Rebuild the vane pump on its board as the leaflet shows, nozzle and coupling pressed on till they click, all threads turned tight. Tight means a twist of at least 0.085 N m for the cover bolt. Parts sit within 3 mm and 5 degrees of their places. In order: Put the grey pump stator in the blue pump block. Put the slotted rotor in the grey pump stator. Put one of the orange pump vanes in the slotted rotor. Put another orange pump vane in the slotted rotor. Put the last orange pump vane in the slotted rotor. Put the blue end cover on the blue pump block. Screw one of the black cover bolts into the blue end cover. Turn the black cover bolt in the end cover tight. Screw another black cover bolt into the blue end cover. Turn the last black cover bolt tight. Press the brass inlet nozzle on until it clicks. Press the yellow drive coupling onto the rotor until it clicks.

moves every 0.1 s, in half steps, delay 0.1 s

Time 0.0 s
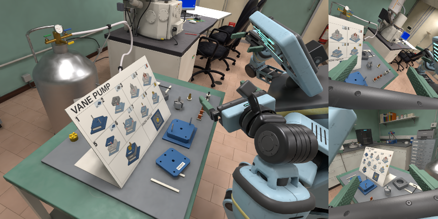C539 R590564459408507463462484591110e658621524 L545566356478515596591468526110e560630278

hold
B501502501
B503506504
B505512507
B507518511
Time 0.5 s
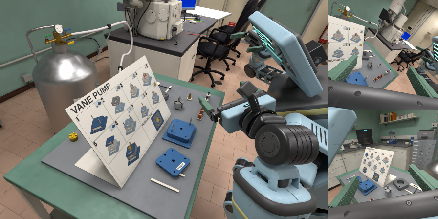C539 R588564458408507462461484591110e656621523 L544566355477515596591468527110e559630277

B509523514
B511527517
B513531519
B514534521
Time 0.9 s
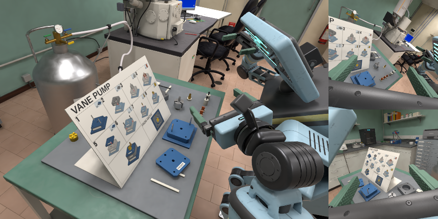C539 R576564447410507458457484589110e642621517 L536566342473515595590468531110e555630267

B514535522
B514535522
B514534521
B513533520
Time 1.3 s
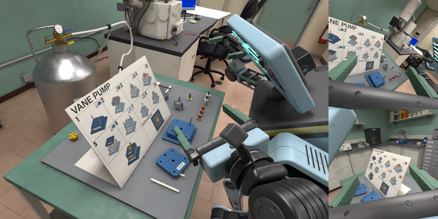C539 R557564431413507452451484586110e620621506 L525566324466515593587468537110e550630250

B512530518
B511526516
B509521514
B507516510
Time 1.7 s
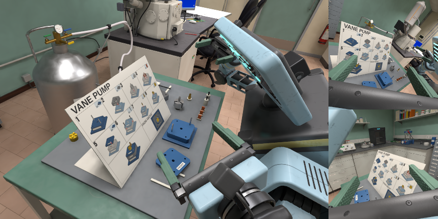C539 R543564418415507447447484583110e601621495 L517567309461515591585468541110e545630236

B505511507
hold
hold
hold
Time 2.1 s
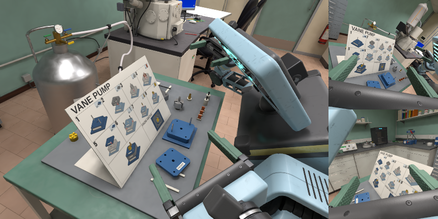C539 R539564413416507446445484582110e593621490 L514567304460515590584468543110e544630230

hold
hold
hold
hold
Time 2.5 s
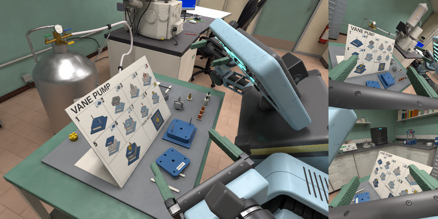C539 R540564414416507446445484582110e594621490 L515566304460515590585468543110e544630230

hold
E486500
E459500
E425499
E395499
E377499
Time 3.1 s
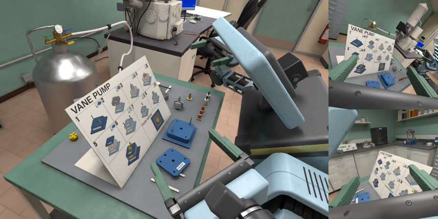C539 R540564414416507446445484582110e594621490 L515566304460515590585468543110e544630230

E375499
E391499
E422499
hold
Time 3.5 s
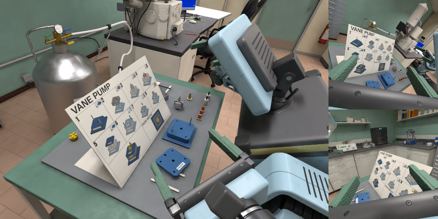C539 R540564414416507446445484582110e594621490 L515566304460515590585468543110e544630230

hold
hold
hold
hold
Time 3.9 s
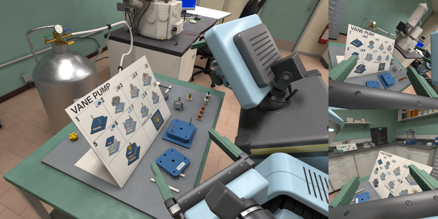C539 R540564414416507446445484582110e594621490 L515566304460515590585468543110e544630230

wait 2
R483512515488516492500 L477498486
R468524531476532481500 L452494473
R456528541469542477500 L436492466
R450528549465548475500 L432494462
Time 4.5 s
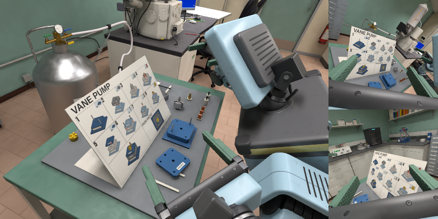C539 R536567417411508455455495589110e594621490 L510566301460515590585468543110e544630230

R450528552462550472500 L437502465
R450530552462550472500 L449508473
R451534551462550472500 L473506484
R454538548462550472500 L492502494
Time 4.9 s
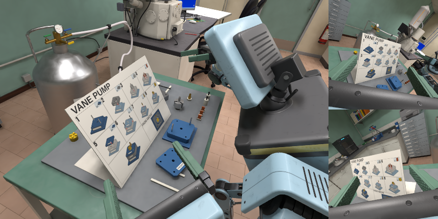C539 R525573428403519486492527596110e588618488 L496566294460516590585468543110e544628230

R459542547462550472500e478468490
R462544544464550471500e494448502 L500500500
R463548543464550471500e500440503
R468550539462550472500e497448500
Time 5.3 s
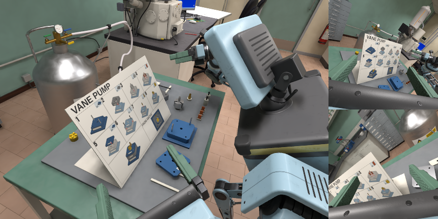C539 R516582438410540515535550579110e583611485 L495566293460516590585468543110e544628230

R469554538462550472500e497450497
R471558534462550472500e493454492
R475558530462550472500e492458491
R478562527462548472500e494462490 Le500500500
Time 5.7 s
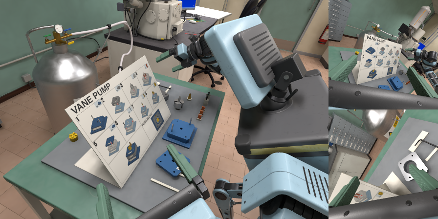C539 R509594447430564531571557543110e583600485 L495566293460515590585468543110e544628230

R481562524462550472500e492464488 Le503498500
R483562520462550472500e491466487 Le504500499
R485566516462550472500e490474485
R488566513463550474500e485482483
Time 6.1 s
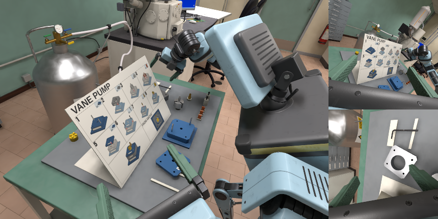C539 R505608452458586531589545496110e580592482 L495566293460515590585468543110e544628230

R489566512463548474500e480498483
R491564508463548474500e480504483
R494556502467542478500e484510488
R496544501474534483500
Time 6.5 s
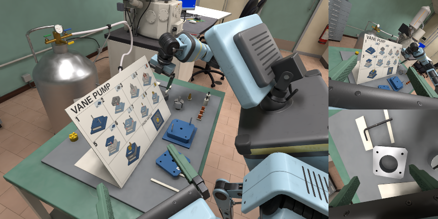C539 R502623455487598515586519453110e576590478 L495566293460515590585468543110e544628230

R498532501481524487500
R498524501486516491500
R499512498493508495500
hold
